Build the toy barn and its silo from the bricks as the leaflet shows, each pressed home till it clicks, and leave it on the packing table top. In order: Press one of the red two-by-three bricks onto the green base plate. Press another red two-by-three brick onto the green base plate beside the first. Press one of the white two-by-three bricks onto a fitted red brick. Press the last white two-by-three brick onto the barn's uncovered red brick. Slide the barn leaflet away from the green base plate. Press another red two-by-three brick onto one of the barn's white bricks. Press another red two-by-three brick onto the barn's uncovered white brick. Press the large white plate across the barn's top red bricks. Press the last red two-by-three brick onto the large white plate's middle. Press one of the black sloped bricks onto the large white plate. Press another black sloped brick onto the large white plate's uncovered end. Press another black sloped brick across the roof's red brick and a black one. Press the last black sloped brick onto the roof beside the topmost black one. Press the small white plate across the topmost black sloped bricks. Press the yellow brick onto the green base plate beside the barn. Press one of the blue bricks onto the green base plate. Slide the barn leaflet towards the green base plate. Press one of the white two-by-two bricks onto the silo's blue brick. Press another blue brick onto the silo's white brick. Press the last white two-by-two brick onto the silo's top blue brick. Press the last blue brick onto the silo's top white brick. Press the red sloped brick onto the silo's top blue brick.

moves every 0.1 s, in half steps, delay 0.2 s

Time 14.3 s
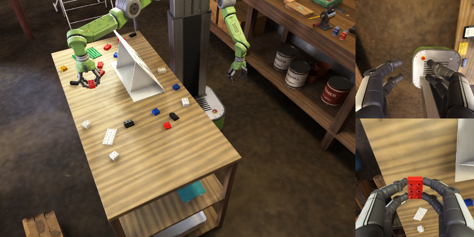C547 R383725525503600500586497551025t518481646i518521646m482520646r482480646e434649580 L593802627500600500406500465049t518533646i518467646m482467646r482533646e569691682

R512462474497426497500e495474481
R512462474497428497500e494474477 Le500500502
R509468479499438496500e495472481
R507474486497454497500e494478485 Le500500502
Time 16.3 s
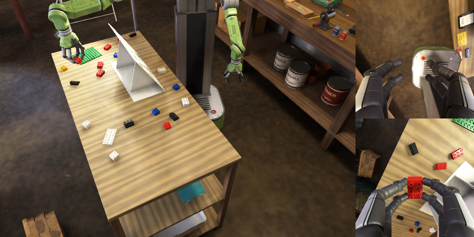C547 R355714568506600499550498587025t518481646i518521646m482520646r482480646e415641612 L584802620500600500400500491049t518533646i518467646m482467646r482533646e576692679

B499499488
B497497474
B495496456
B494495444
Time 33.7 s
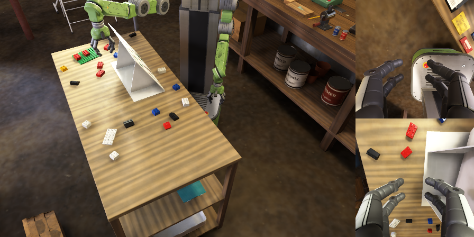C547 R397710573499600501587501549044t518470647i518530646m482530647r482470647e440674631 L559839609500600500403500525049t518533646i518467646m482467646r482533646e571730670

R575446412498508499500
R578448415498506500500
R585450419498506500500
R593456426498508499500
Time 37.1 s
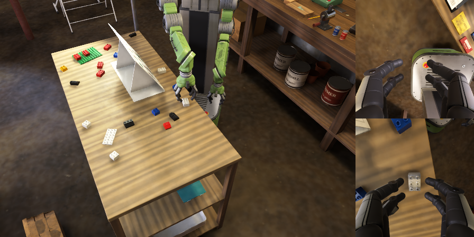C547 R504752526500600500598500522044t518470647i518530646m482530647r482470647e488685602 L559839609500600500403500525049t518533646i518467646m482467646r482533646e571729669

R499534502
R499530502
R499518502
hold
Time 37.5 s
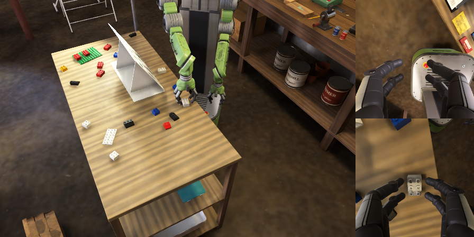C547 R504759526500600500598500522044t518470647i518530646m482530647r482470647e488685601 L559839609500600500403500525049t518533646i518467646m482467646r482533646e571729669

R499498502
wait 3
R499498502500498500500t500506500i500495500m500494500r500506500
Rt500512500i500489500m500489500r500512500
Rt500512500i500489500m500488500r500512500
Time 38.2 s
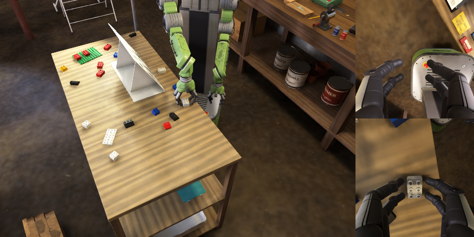C547 R504760526500600500597500522042t518471647i518529646m482529647r482471647e488684601 L559839609500600500403500525049t518533646i518467646m482467646r482533646e571729669

R499498504i500489500m500489500r500511500
Rt500505498i500493498m500492497r500508497
R497494505t500517493i500477491m500477490r500524490
R491464504t500527486i500464480m500463479r500537479
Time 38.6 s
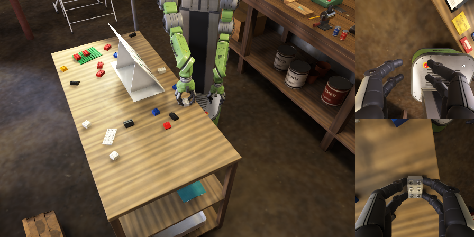C547 R504760526500600500597500523028t518479648i518523647m482522648r482478648e488684601 L559839609500600500403500525049t518533646i518467646m482467646r482533646e571729669

R480430501t500529485i500460478m500460477r500540477
R451414500500496500500
R419410499500492500500
R403408499500492500500
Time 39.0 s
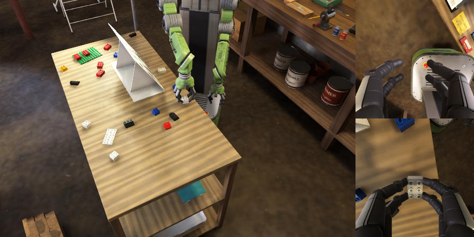C547 R501750526500600500597500523025t518481646i518522646m482521646r482480646e485686602 L559839609500600500403500525049t518533646i518467646m482467646r482533646e571729669

R401408500500492500500
R403408499502492501500
R403406499502492501500
R403406499500492500500
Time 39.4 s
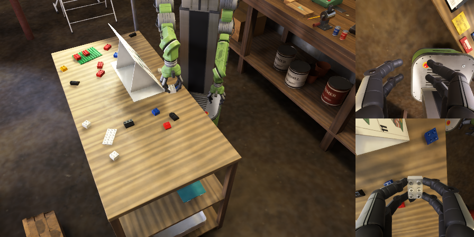C547 R478728525500600500596500529025t518481646i518522646m482521646r482480646e475681601 L559839609500600500403500525049t518533646i518467646m482467646r482533646e571729669

R403408499500492500500
R401408500500492502500
R402410501500490502500
R401418506500492502500
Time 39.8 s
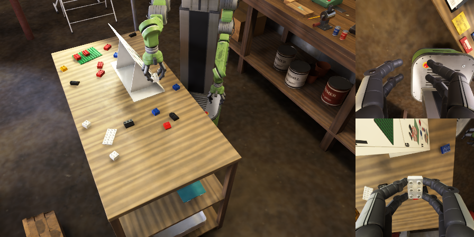C547 R457708524500600499594500535025t518481646i518522646m482521646r482480646e464666599 L559839609500600500403500525049t518533646i518467646m482467646r482533646e571729669

R401432516500492500500
R399468541500492500500
R399504568500492502500
R401526582500492502500
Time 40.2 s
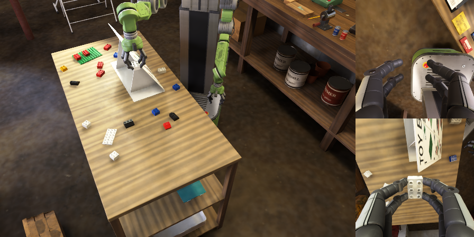C547 R438695526500600499591500541025t518481646i518522646m482521646r482480646e453654600 L559839609500600500403500525049t518533646i518467646m482467646r482533646e571729669

R404530585500492500500e459526559 Le500502498
R405532585502492500500e460530555
R407534584502492500500e461536553
R407534584502492501500e463534550
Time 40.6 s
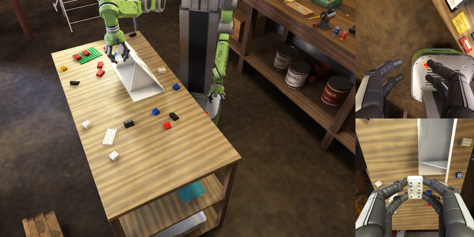C547 R413701546500600499588500547025t518481646i518522646m482521646r482480646e443661613 L559839609500600500403500525049t518533646i518467646m482467646r482533646e571730670

R407534584502492501500 Le499496496
R409536584500492500500
R409534584500492500500
R408536586502492501500
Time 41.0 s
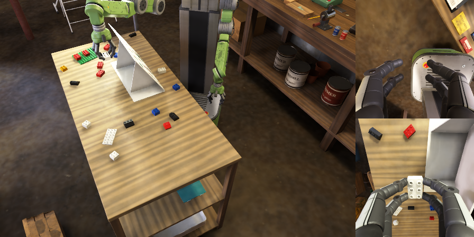C547 R392709564500600499585500553025t518481646i518522646m482521646r482480646e435668625 L559839609500600500403500525049t518533646i518467646m482467646r482533646e571729670

R407534584500492502500
R409534584500492500500
R409532584500492502500
R409532584500492502500
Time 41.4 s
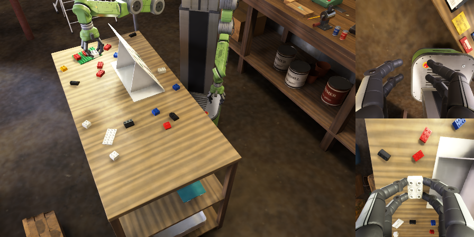C547 R374716580501600499582500557025t518481646i518522646m482521646r482480646e426673634 L559839610500600500403500525049t518533646i518467646m482467646r482533646e571729670

R409534584500492502500
R409534584500492502500
R413532581500492502500
R424526570500494502500e453506526
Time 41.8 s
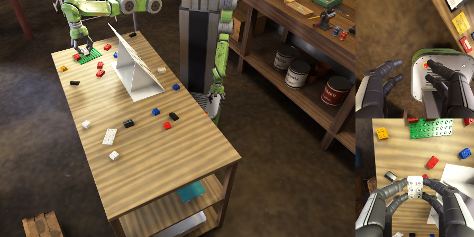C547 R354724598501600500578500562025t518481646i518522646m482521646r482480646e415674641 L559839610500600500403500525049t518533646i518467646m482467646r482533646e571729670

R442520556499496502500e462508520 Le500500500
R471510532e478506512
R492498510500498502500
hold
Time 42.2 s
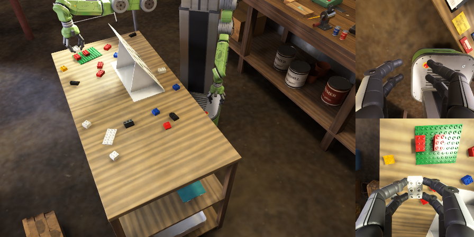C547 R338730612501600499576500565025t518481646i518522646m482521646r482480646e407675646 L558839609500600500403500525049t518533646i518467646m482467646r482533646e571730670

hold
hold
hold
R504498501
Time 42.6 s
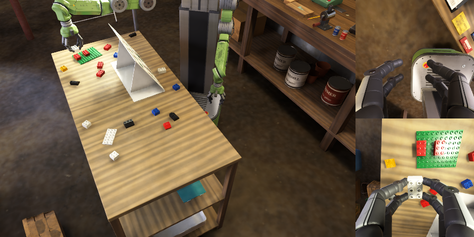C547 R338730613500600500575500566025t518481646i518522646m482521646r482480646e407675646 L559839609500600500403500525049t518533646i518467646m482467646r482533646e571730670

R506498501
Ri500460477
hold
hold
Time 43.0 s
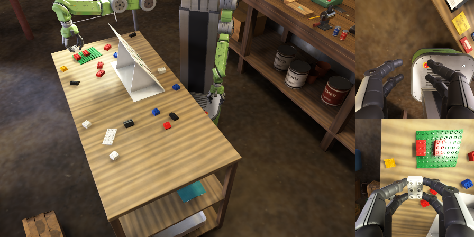C547 R338730613500600500575500566025t518481646i518522646m482521646r482480646e408675646 L558839609500600500403500525049t518533646i518467646m482467646r482533646e571730670

B499499500
B493494500
B482484500
B472474500
B466469500
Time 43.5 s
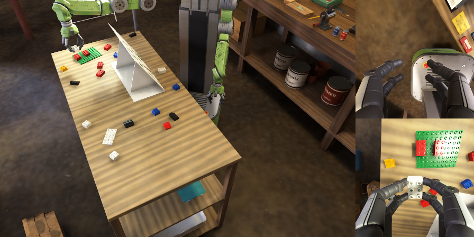C547 R337730614500600500575500566025t518481646i518522646m482521646r482480646e405675650 L558839611500600501403500525049t518533646i518467646m482467646r482533646e569730674

B467471499
B475478499
B487488500
hold
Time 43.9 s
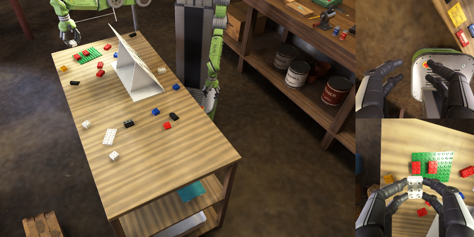C547 R327730634501600499575500566025t518481646i518522646m482521646r482480646e397675666 L548838629500600499403500525049t518533646i518467646m482467646r482533646e561730690

hold
hold
hold
hold
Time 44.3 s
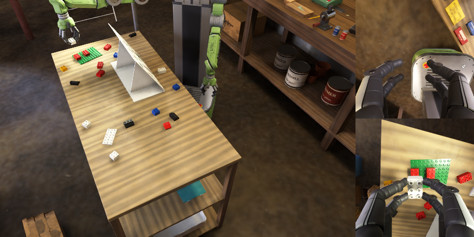C547 R328729632500600500575500566025t518481646i518522646m482521646r482480646e397675666 L548839630500600501403499525049t518533646i518467646m482467646r482533646e560730690

hold
hold
hold
hold
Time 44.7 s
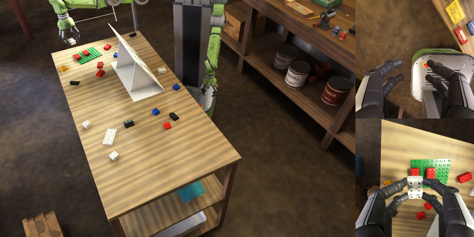C547 R327730635500600500575500566025t518481646i518522646m482521646r482480646e396675667 L547839631500600500403500525049t518533646i518467646m482467646r482533646e560730691

hold
R501504504e498506500 L500506502e500506500
R501518504e498520500 L500520502e500520500
R503534503e500536500 L500536502e500536498
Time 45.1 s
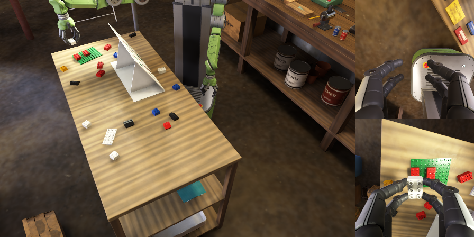C547 R327730634500600500575500566025t518481646i518522646m482521646r482480646e396676667 L547839630500600500403500525049t518533646i518467646m482467646r482533646e560730691

R502546501e500544500 L502546500e499544496
R502548500e500546500 L502550500e499544496
R502544500e500544500 L502546500e500544498
R502534501e500540500 L500534500e501542504
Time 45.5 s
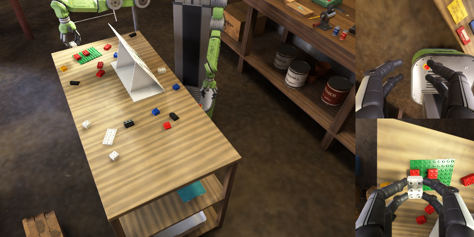C547 R327739634500600500575500566025t518481646i518522646m482521646r482480646e396685667 L547848631500600500403500525049t518533646i518467646m482467646r482533646e560739690

R503516503e498526500 L500518502e502530508
hold
hold
L502500500
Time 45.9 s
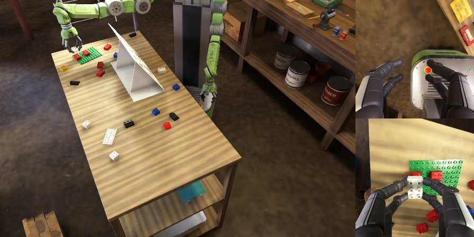C547 R327745634500600500575500566025t518481646i518522646m482521646r482480646e396690667 L547854631500600500403500525049t518533646i518467646m482467646r482533646e560745691

hold
hold
R504508499
R506520499
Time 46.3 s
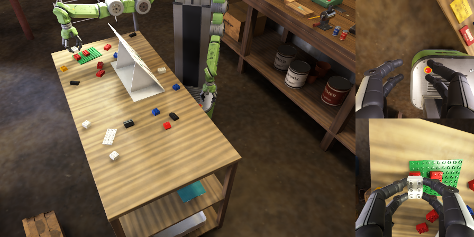C547 R327745634500600500575500566025t518481646i518522646m482521646r482480646e396690667 L547854631500600500403500525049t518533646i518467646m482467646r482533646e560745691

R506526499
R502526501
R502518501
hold
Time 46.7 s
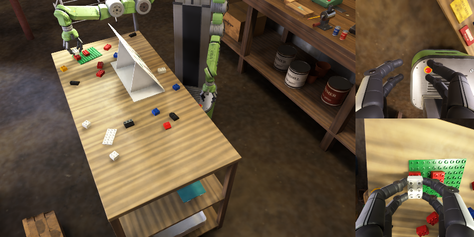C547 R327749633500600500575500566025t518481646i518522646m482521646r482480646e397693667 L547854631500600500403500525049t518533646i518467646m482467646r482533646e560745691

hold
hold
hold
R502500501500496502500
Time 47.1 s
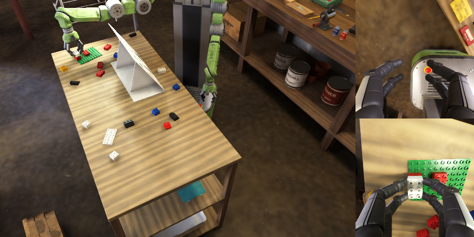C547 R328751633500600500575500566025t518481646i518522646m482521646r482480646e397694667 L547854631500600500403500525049t518533646i518467646m482467646r482533646e560745691

R502504501502494501500
R502504501
R502504501
R502508501
R502512501
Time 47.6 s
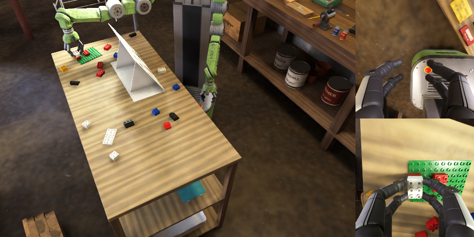C547 R328753633500600501573499568024t518481646i518522646m482521646r482480646e397695666 L547854631500600500403500525049t518533646i518467646m482467646r482533646e560745691

R502520501
R502530501r500538479
R502540501
R502544501i500461479r500539478
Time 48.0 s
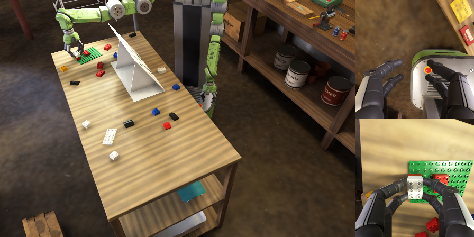C547 R328754633499600501573500568024t518481646i518522646m482521646r482480646e397696666 L548854631500600500403500525049t518533646i518467646m482467646r482533646e560745691

R503544503
hold
R503534503
R503524503
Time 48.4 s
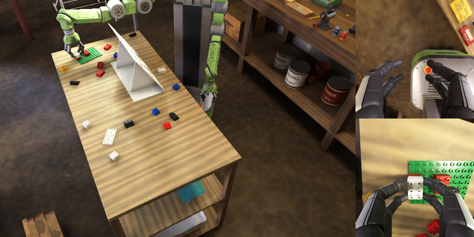C547 R327754633498600500573501568024t518481646i518522645m482521645r482481645e397696666 L548854631499600500403499525049t518533646i518467646m482467646r482533646e560745691

R503514503
R503506503
R502504501
L500500500
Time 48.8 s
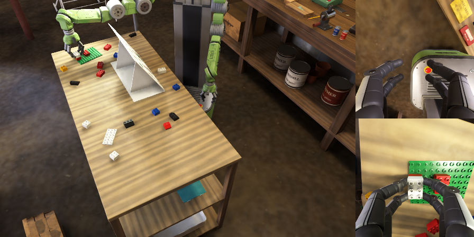C547 R327754633499600501573500568024t518481646i518522645m482521645r482481646e397696666 L548854631500600500403500525049t518533646i518467646m482467646r482533646e560745691

hold
hold
R503502503t500521491i500469487m500469486r500530486
R503498503t500507498i500489497m500488497r500511497
Rt500499500i500500501m500500501r500500501
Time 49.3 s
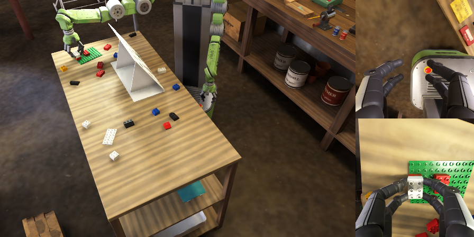C547 R327754633499600501573500568025t518481646i518522646m482521646r482480646e397695666 L547854631500600500403500525049t518533646i518467646m482467646r482533646e560745691

Rt500499500i500501500m500501500r500499500
Rt500499499i500501499m500501499r500499499
R504496501t500499499i500502499m500502499r500499499
R509468494500498500500t500494500i500505500m500505500r500494500
R520438483500496500500t500491500i500507500m500508500r500492500
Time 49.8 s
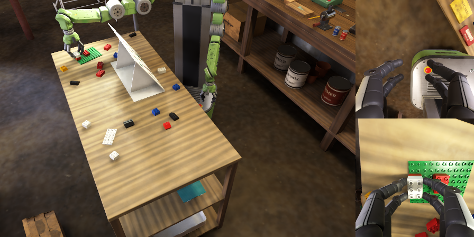C547 R328754634500600501573499568030t518478646i518525646m482524646r482477646e397695666 L547854631500600500403500525049t518533646i518467646m482467646r482533646e560745691

R549432457500490500500t500493501i500505501m500505501
R576444434500482500500i500502501
R586448423500480500500r500499500
R588450421500480498500
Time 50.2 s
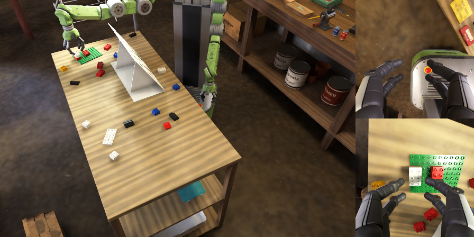C547 R335742627499600501569500572044t518470646i518530646m482530646r482470646e403691663 L547854631500600500403500525049t518533646i518467646m482467646r482533646e560745691

R588450421500480498500
R586450421500480498500
R586450421501480498500
R588448421500480498500
